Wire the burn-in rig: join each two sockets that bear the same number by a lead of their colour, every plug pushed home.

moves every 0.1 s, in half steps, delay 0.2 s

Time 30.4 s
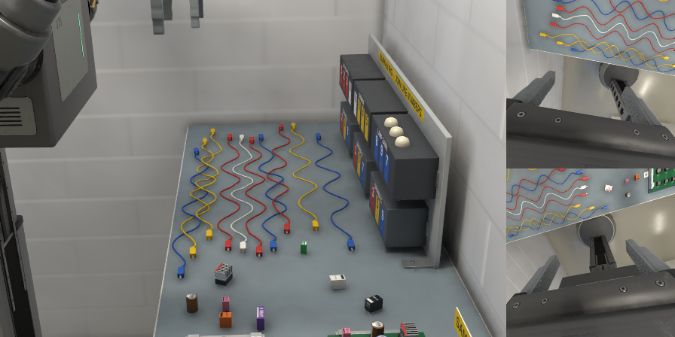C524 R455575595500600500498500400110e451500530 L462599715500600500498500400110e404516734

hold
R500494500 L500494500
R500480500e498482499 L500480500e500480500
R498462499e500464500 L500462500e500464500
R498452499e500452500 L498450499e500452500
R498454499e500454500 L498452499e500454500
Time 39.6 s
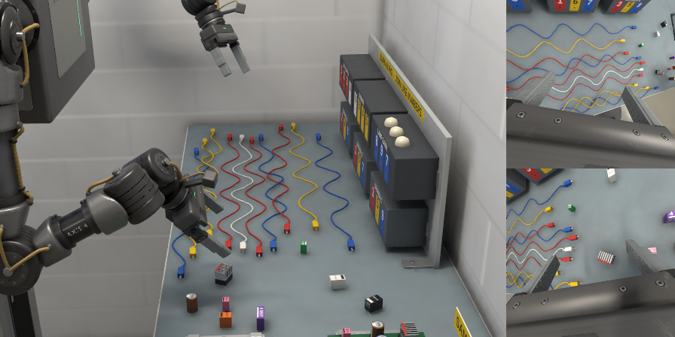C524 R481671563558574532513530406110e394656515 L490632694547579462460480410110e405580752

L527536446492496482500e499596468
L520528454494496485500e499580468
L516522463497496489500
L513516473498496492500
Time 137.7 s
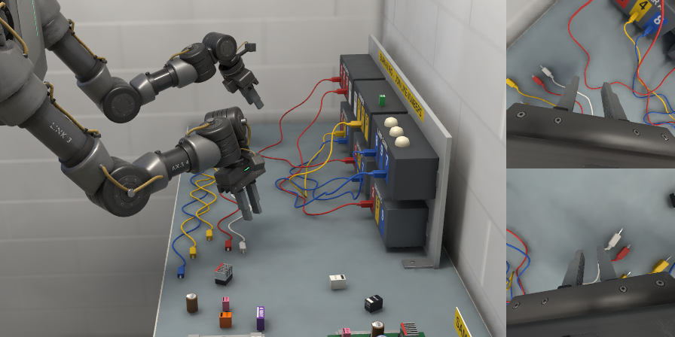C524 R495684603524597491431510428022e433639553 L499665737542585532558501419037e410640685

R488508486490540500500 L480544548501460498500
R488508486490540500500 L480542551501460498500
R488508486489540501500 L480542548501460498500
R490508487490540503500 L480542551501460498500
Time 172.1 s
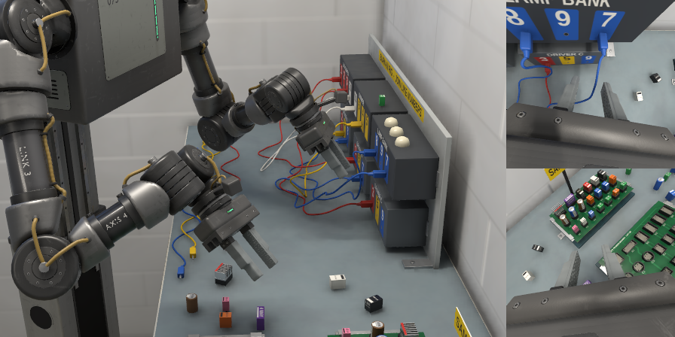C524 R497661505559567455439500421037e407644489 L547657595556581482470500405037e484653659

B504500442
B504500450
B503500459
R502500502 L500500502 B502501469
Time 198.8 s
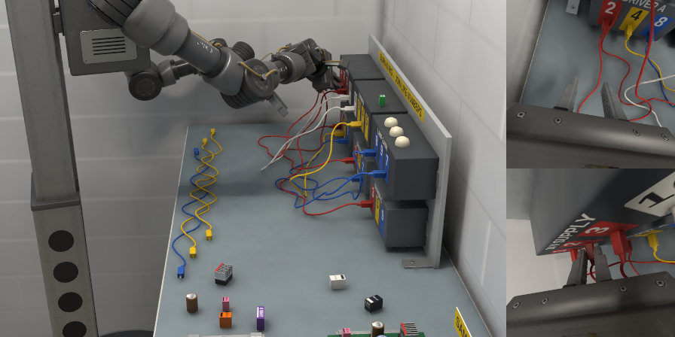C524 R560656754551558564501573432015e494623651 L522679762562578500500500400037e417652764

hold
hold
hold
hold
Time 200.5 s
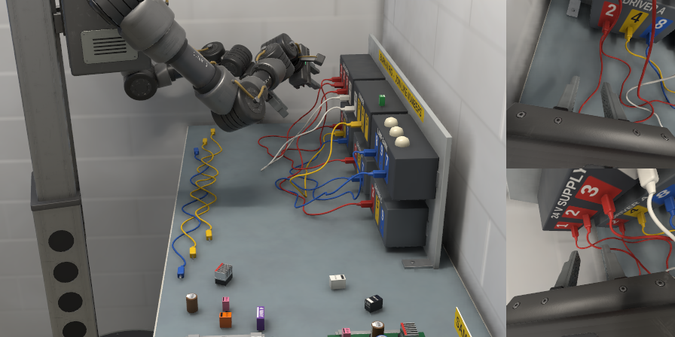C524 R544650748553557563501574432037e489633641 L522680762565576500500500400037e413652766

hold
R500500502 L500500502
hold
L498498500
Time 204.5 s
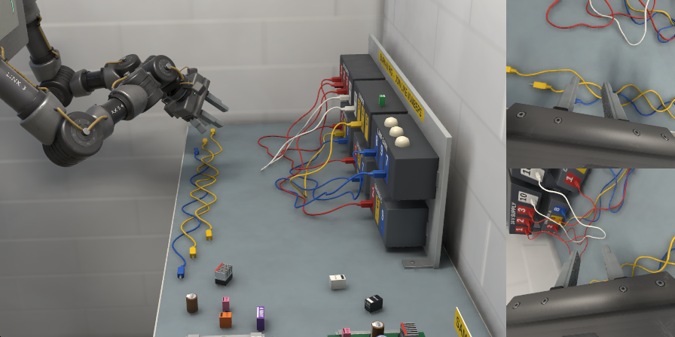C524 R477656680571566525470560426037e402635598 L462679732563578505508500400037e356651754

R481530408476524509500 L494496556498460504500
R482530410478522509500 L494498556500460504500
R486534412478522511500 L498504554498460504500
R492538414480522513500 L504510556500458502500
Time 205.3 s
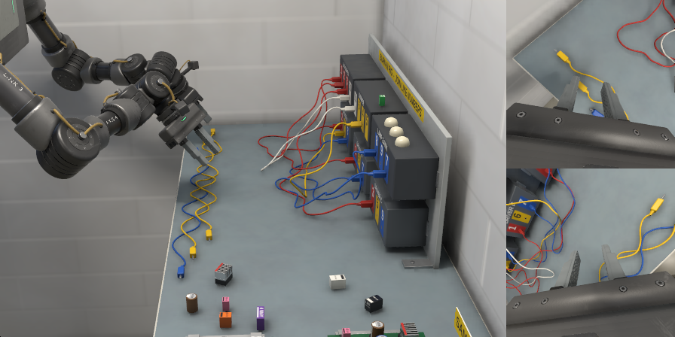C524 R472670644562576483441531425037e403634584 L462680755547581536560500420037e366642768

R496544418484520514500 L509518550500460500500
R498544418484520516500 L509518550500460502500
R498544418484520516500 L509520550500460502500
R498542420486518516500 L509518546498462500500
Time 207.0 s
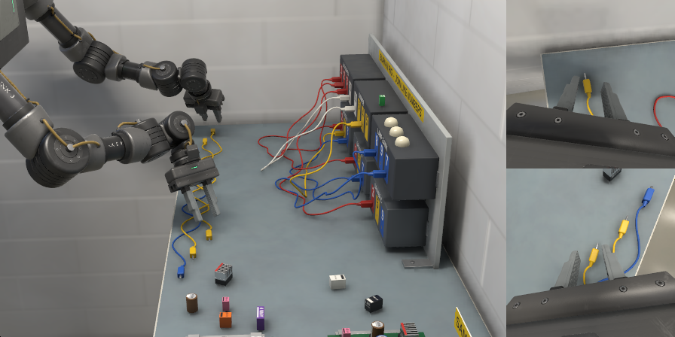C524 R471688610534580451418500442037e399636581 L465688776519582554594500467037e381638764

hold
L500500500
R500510498 L498510500
R498528498 L498528502
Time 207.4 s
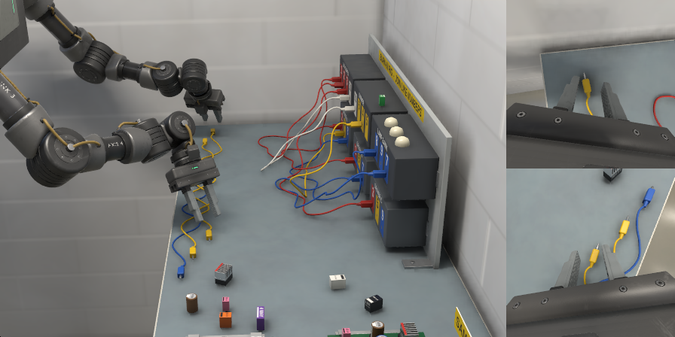C524 R471688610534580451418500442037e399636581 L466689775519582554594500467037e381638764

R498542500 L498540500
R498542500 L500540500
R498532500 L500532500
R498522500 L500522500
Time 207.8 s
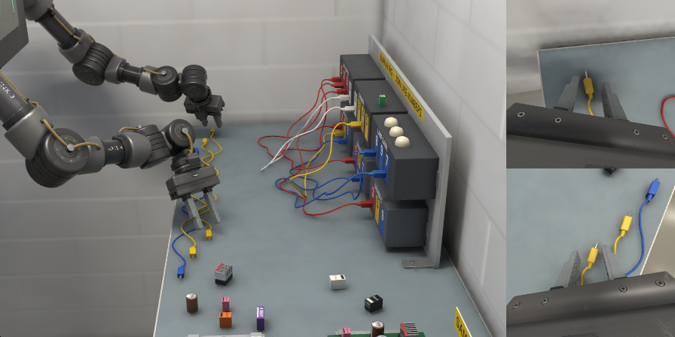C524 R471695610534580451418500442037e398637583 L465695776519582555594500467037e381639761

R498512500 L500510500
L500504500
R500500500 L500500500
hold
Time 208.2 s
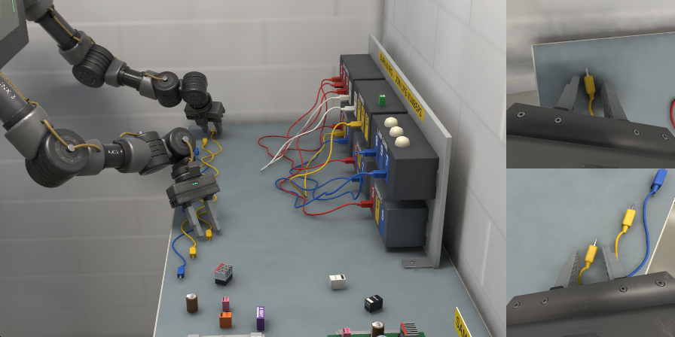C524 R470698610534580451418500442037e397638584 L466698776519582555594500467037e381640760

R500500500500500500463 L500500500500500500463
L500500500
hold
hold
hold
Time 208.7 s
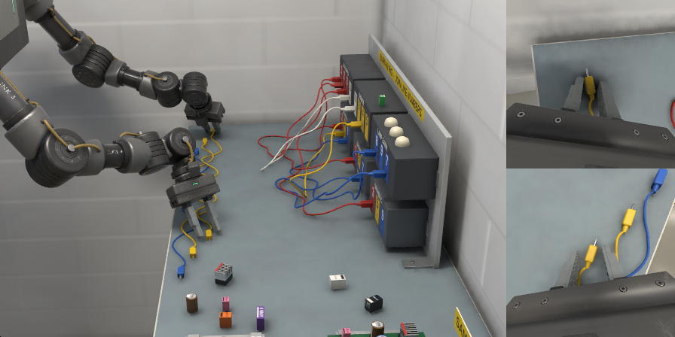C524 R471698610534580451418500442027e397638584 L466698776519582555594500467013e381640760

hold
hold
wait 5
R500480502 L500480496
R500460504 L500460490500502500500
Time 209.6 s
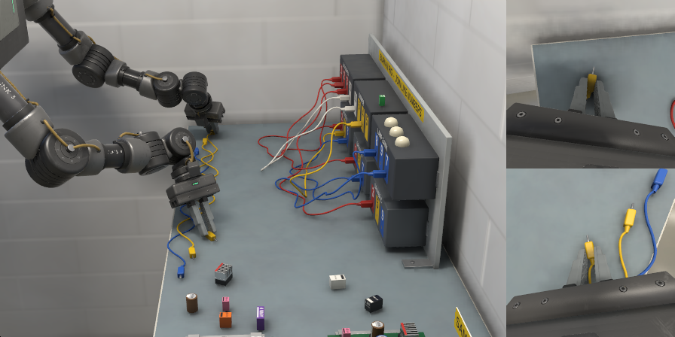C524 R471698610534580451418500442013e397638584 L466698776519582555594500467013e381640760

R500446508500494498500 L500446482500508500500
R498446512498486498500 L497446476500514500500
R496446518496476498500 L497448466498524500500
R497450520496470498500 L497452458498532500500
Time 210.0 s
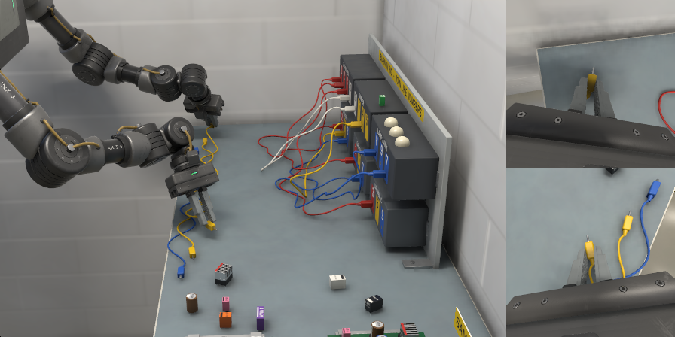C524 R470689612537580453421500439013e398637580 L465689772522582553593500462013e380638764

R497454524496466496500 L497454454500536500500
R499454522496466496500 L499456454500536500500
R497454524496464496500 L499456452500538502500
R497456522498466496500 L497458454498536502500
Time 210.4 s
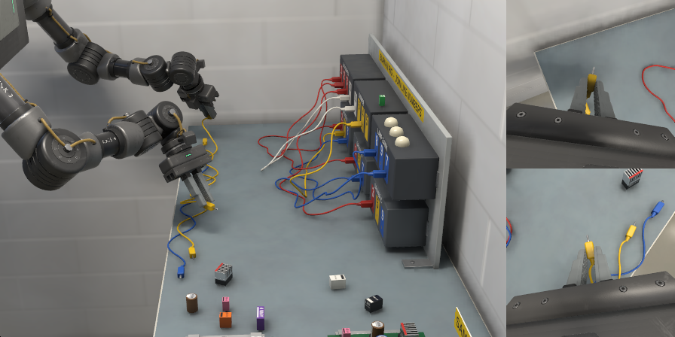C524 R470679616549577460437500422013e399635574 L465680764534582546581500442013e375639767

R497464518498470496500 L497462460498530500500
R498470514498478496500 L497472470500524500500
R498484508500486498500e494502492 L500484482500514500500
Re494504498 L502494494500506500500
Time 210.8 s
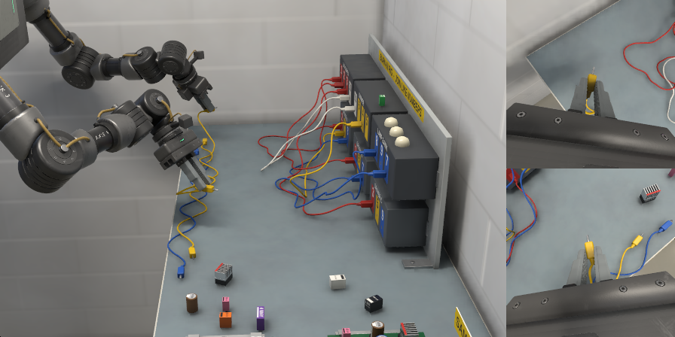C524 R469671620559575470455500411013e398634569 L464672755542583537566500425013e371642764

R500500500 L502500500
hold
hold
R500500500 B502500500
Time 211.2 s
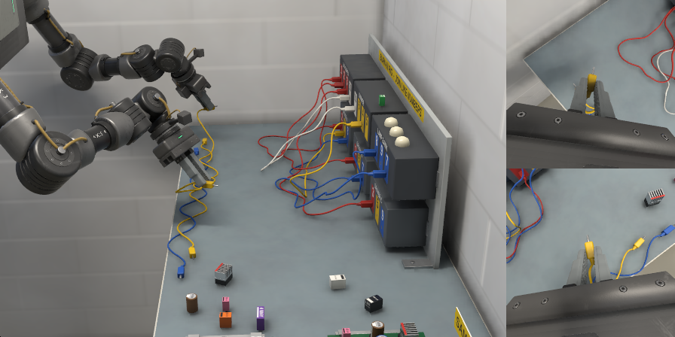C524 R469671620559575472457500410013e397634569 L465671755543583536564500423013e371643764

B510500501
B522500502
B536500504
B547500506
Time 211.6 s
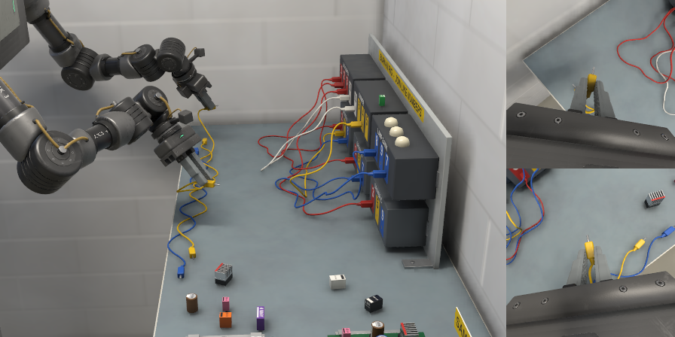C524 R472670621560575472457500410013e402634569 L467671755544582536564499423013e374643764

B557501508
B563501508
B567501507
B567500505
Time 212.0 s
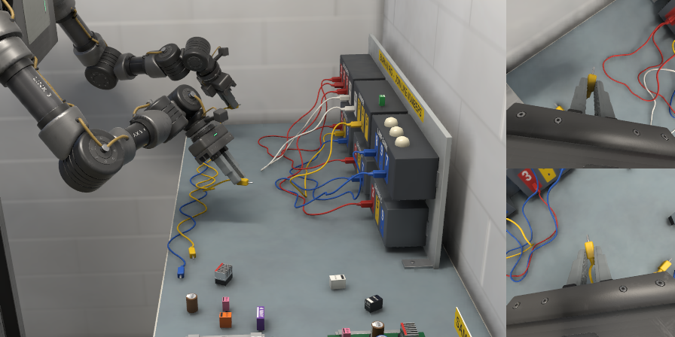C524 R496671624560575473459500409013e426634571 L488671759543583537566500425013e394643766

B564500506
B559500506
B551501507
B540500505
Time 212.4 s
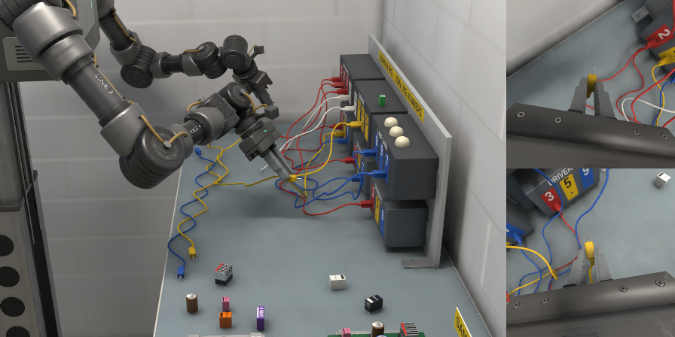C524 R523671628560575474460500408013e453634574 L514672762542583538567500426013e419643767

B528500502
B515500500
R494496498500500498500
hold
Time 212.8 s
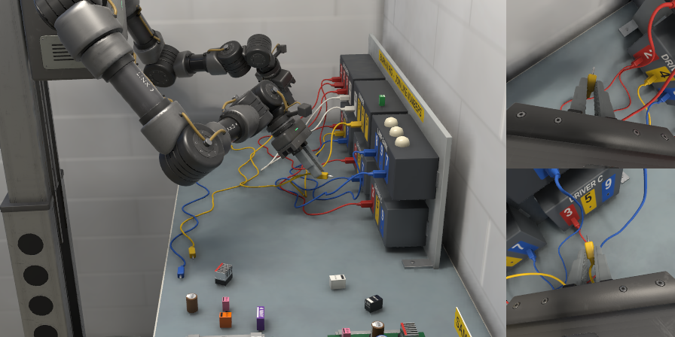C524 R537671631560576474461500408013e467634576 L526672764541583538568500427013e431643769

hold
hold
hold
hold
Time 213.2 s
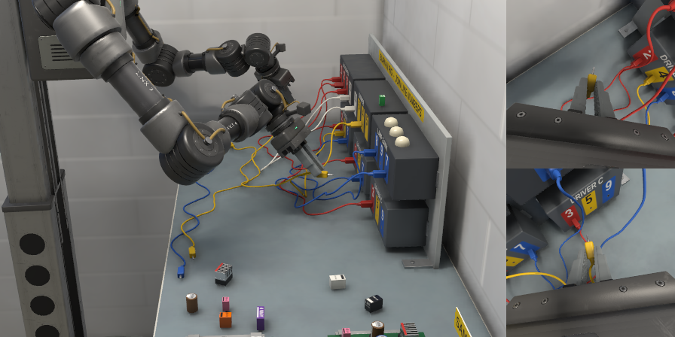C524 R535670630561575474461500408013e467634575 L524671764542582538568500427013e430643769

hold
hold
hold
hold
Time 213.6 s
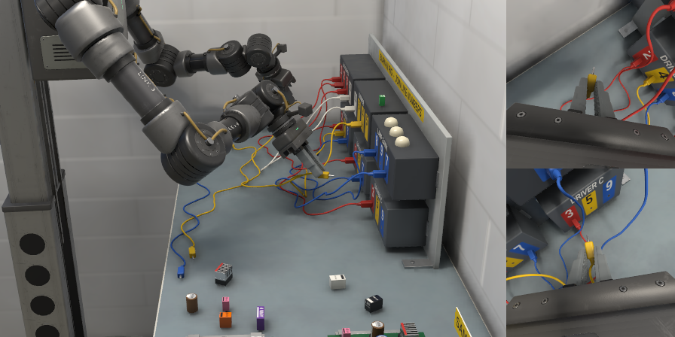C524 R536671630561575474461500408013e467634575 L525671764542583538568500427013e430643769

R489502532500494502500 L502488480500508498500
R477504566500486504500 L501474456502516498500
R464504593500480506500 L499464438502522496500
R466506601500478508500 L501462436502524496500
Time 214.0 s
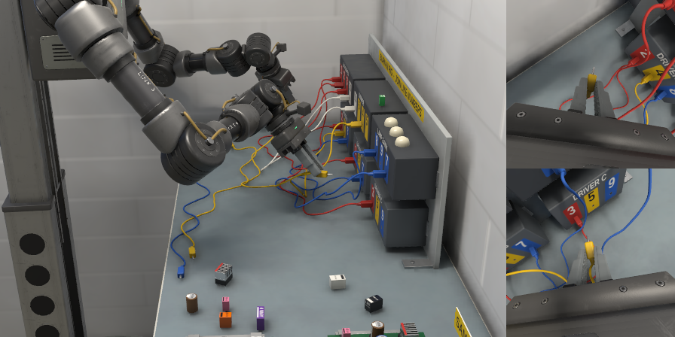C524 R534671636561576477465500406013e467634579 L525669760544582536564500423013e431643769

R480516604502478508500 L505466434502528496500
R502528596502478506500 L511470436504528496500
R528540589504478504500 L517478436504528496500
R550548581504478504500 L521484440502528496500
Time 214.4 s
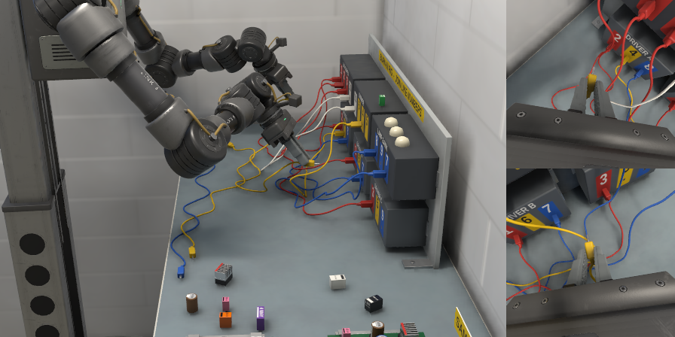C524 R530674657560579486480498402013e468636592 L526662747553580529549500413013e432643766

R562552577504478504500 L523488442502528496500
R562550577504478502500 L521488444502526494500
R553544565504480502500 L519490452502522494500
R543534551502484502500 L515492462500518496500
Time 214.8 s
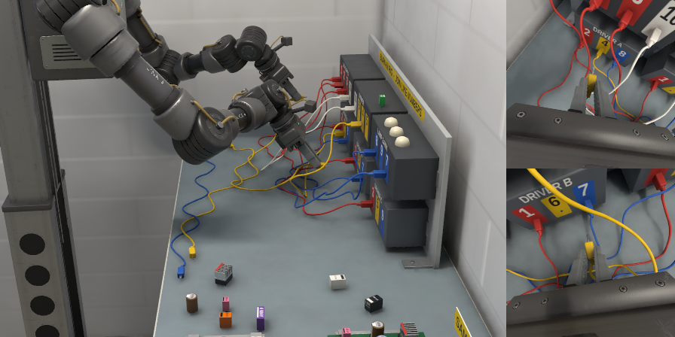C524 R541685673559581497494500400013e471634607 L530659735560578520531501405013e434645760

R525518527 L508494478500512498500
R510504508
hold
R500500498 L498500500
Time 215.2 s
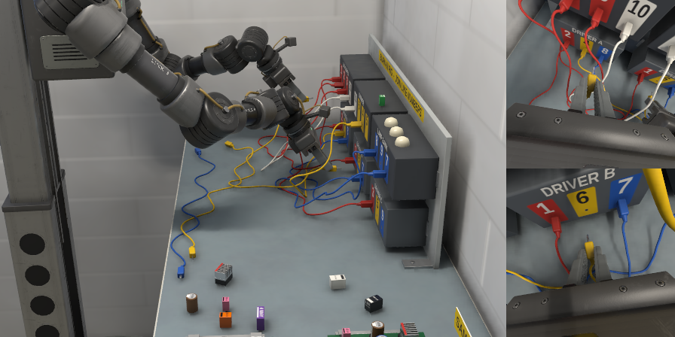C524 R547689680558581501502501400013e473631615 L532658730563577515522500403013e435646755

hold
hold
R522500496502500498500
R544500491
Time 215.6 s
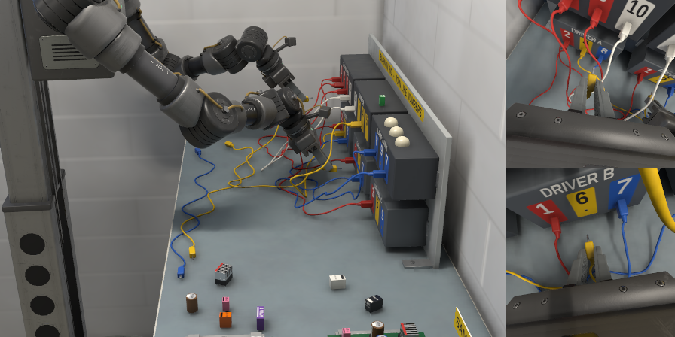C524 R547689680558581501502501400013e473631615 L532658730563577515523500403013e434646756

R548500491500500498500
R538500497
R528500501
R522498498
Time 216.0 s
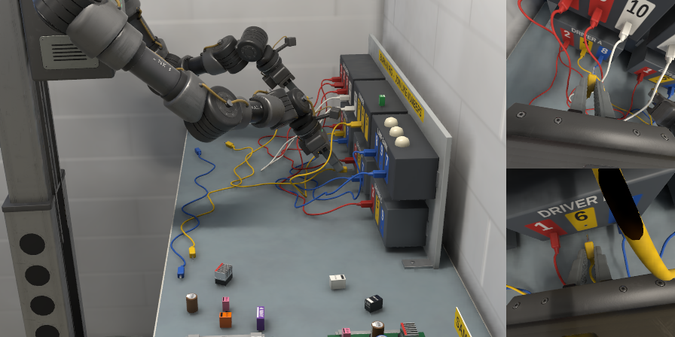C524 R555690679559581502502501400013e476627618 L532658730563577515523500403013e434646756

R518498500
R516498500
R512500500
hold
